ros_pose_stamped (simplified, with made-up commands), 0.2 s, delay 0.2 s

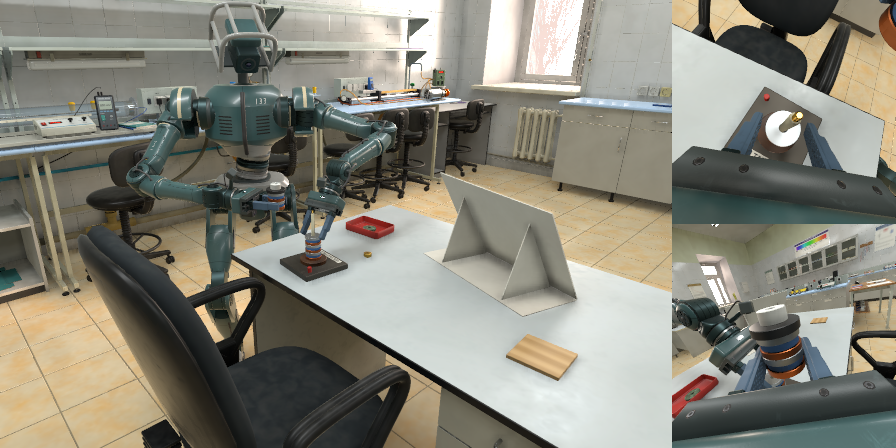R 554 106 208, 42 91 0, 91 -42 0, 45. L 541 204 108, 45 -42 -79, -68 -73 0, 59. Base. Camera 1824 99 618, -93 12 -35, 13 99 0
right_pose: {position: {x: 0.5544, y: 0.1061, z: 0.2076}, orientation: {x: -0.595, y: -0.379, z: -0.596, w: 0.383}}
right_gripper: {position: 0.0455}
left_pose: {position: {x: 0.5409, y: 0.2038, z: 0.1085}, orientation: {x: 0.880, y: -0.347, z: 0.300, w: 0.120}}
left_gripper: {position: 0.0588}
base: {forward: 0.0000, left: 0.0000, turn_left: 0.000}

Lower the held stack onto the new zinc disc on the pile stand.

right_pose: {position: {x: 0.5534, y: 0.1133, z: 0.2096}, orientation: {x: -0.595, y: -0.379, z: -0.596, w: 0.383}}
right_gripper: {position: 0.0356}
left_pose: {position: {x: 0.5199, y: 0.2266, z: 0.1424}, orientation: {x: 0.885, y: -0.346, z: 0.291, w: 0.112}}
base: {forward: -0.0001, left: 0.0001, turn_left: 0.000}
